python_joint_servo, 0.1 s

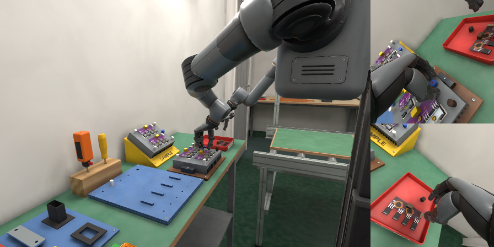R joints 38 90 -90 87 -4 2 101, 511 -485 83, -1 1 -100, 100 8 -1, 31, tips 17 23 124, 26 70 125, 6 71 124, -13 40 66. L joints 71 -5 -88 54 -145 57 -102, 488 -232 55, 1 0 -100, -96 26 -1, 31, tips 16 -22 123, 26 -70 124, 6 -70 124, -13 -40 66. Torso joints 807. Base. Camera 39 665 414, 51 -82 -24, -85 -52 -2
right.servo_j([0.669, 1.570, -1.572, 1.526, -0.071, 0.038, 1.770])
right.gripper.move(0.031)
right.move_thumb(0.017, 0.023, 0.124)
right.move_index(0.026, 0.070, 0.125)
right.move_middle(0.006, 0.071, 0.124)
right.move_ring(-0.013, 0.040, 0.066)
left.servo_j([1.232, -0.089, -1.531, 0.940, -2.534, 0.989, -1.775])
left.gripper.move(0.031)
left.move_thumb(0.016, -0.022, 0.123)
left.move_index(0.026, -0.070, 0.124)
left.move_middle(0.006, -0.070, 0.124)
left.move_ring(-0.013, -0.040, 0.066)
torso.move(0.807)
base.move(0.000, 0.000, 0.000)

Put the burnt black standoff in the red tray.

right.servo_j([0.674, 1.572, -1.576, 1.529, -0.071, 0.037, 1.771])
right.gripper.move(0.030)
right.move_thumb(0.017, 0.024, 0.124)
right.move_index(0.026, 0.069, 0.125)
right.move_middle(0.006, 0.071, 0.125)
left.servo_j([1.234, -0.088, -1.531, 0.945, -2.533, 0.992, -1.774])
left.move_thumb(0.016, -0.023, 0.123)
